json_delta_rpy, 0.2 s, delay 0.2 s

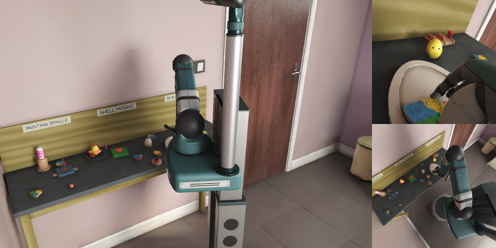R 105 -521 34, 38 -21 -90, -48 -87 0, 29, tips 16 16 125, 15 76 125, 6 45 64. Base. Camera 155 1131 924, -6 -91 -42, -100 7 0

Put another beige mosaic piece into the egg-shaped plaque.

{"arm": {"grip": 0.14, "thumb": {"thumb_x": 1.0, "thumb_y": -1.6, "thumb_z": 1.1}, "index": {"index_x": -0.3, "index_y": 1.0, "index_z": 0.3}}}
